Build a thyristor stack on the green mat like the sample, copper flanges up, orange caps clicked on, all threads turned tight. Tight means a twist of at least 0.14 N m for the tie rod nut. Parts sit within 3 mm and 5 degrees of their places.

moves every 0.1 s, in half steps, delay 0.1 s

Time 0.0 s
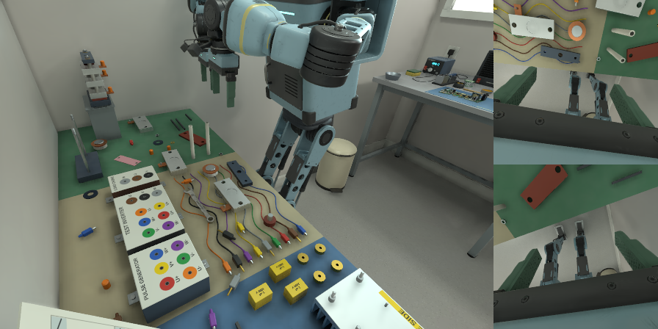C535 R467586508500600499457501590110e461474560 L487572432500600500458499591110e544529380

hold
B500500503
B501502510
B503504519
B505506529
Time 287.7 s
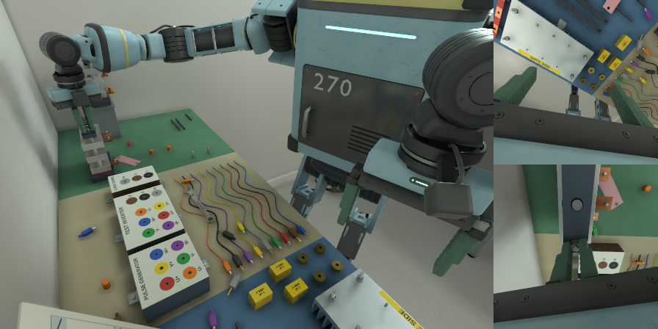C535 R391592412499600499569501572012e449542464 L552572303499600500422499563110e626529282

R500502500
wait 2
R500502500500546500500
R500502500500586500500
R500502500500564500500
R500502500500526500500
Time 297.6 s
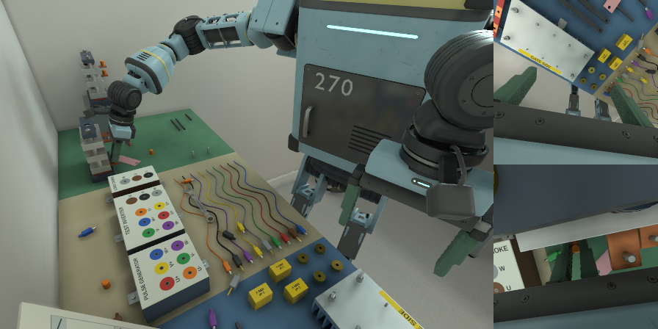C535 R398623420470593481448501586012e457538485 L552572303499600500422499563110e626529282

R498498500
R500496500
hold
hold
R500494500500500500510
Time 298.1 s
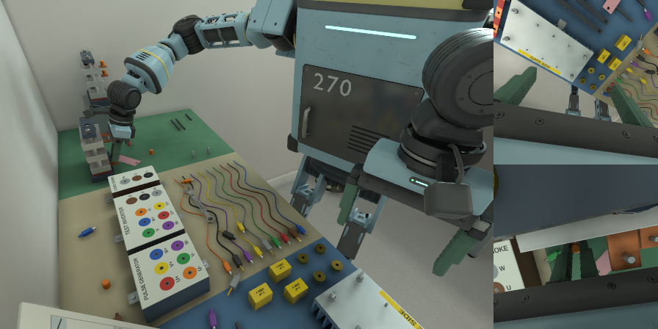C535 R398623420470593481448501585012e457537486 L552572303499600500422499563110e626529282

hold
hold
R502502500
hold
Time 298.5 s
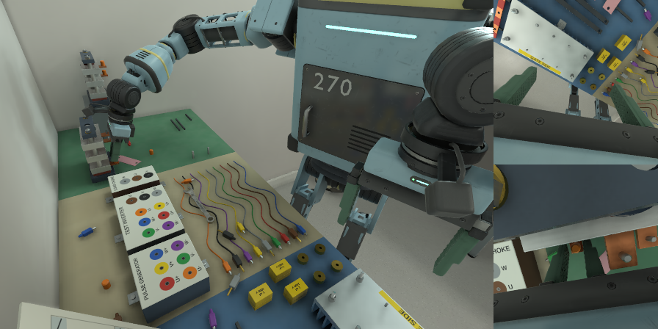C535 R398622420470593481448501586022e457537486 L552572303499600500422499563110e626529282

hold
hold
R502484500
R505466497500500498505
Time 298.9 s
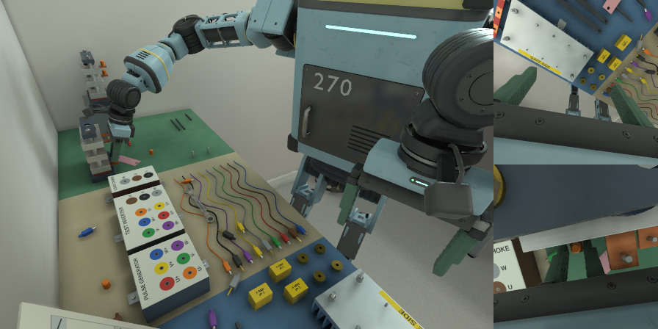C535 R398622420470593481448501586022e457537486 L552572303499600500422499563110e626529282

R521458480
R543464462503500497500
R561472445503500497500
R574478430503500495500
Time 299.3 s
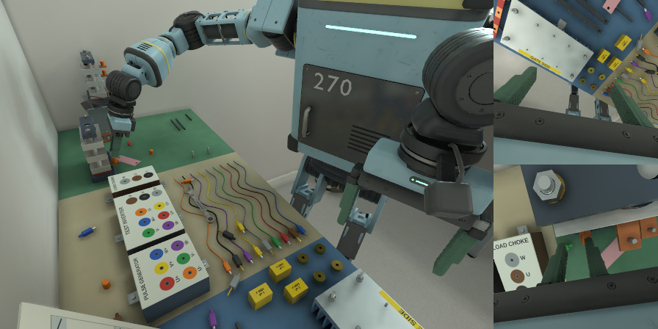C535 R403614416471594482448501586027e457534487 L552572303499600500422499563110e626529282

R579484425503500495500
R579486425503500495500
R581488425503500495500
R577488425503500495500
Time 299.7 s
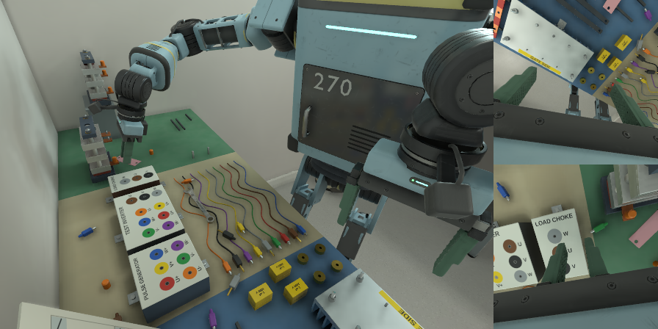C535 R420610400475595484448501586027e455540481 L552572303500600500422499563110e626529282

R572492419503500495500
R564498411503500495500e488550420
R549506406e491550406
R534512399503500497500e497550397
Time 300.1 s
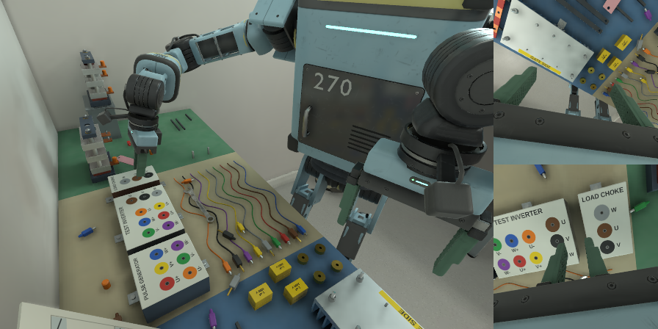C535 R435608383479597486448501586027e453551467 L552572303500600500422500563110e626529282

R518522396503500495500e503546390
R502524396503500495500
R493530398503500495500
R489530397501500496500
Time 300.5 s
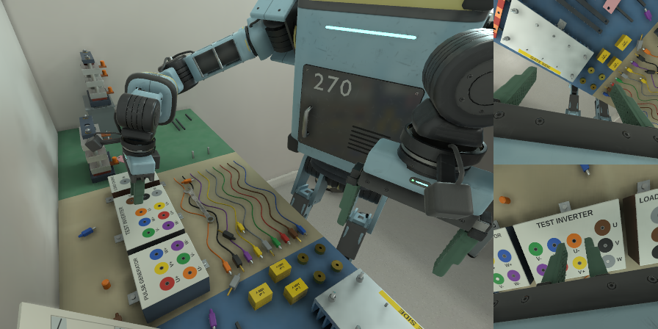C535 R440612360482598489449501586027e453561443 L552572303500600500422500563110e626529282

R488530395501500496500
R485530399503498497500
R485530407503498497500
R487526415501500496500
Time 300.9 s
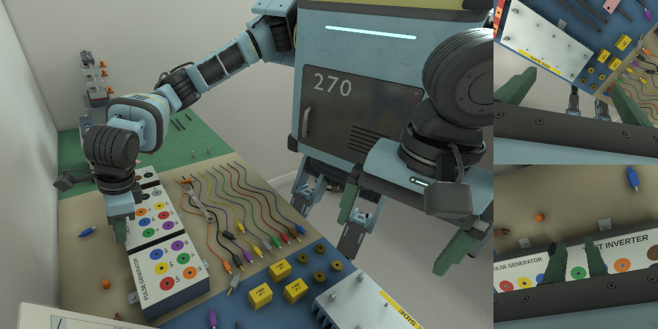C535 R437618337486599491448501586027e459563418 L552572303500600500422500563110e626529282

R489522428
R491516447500500500500
R492512470
hold
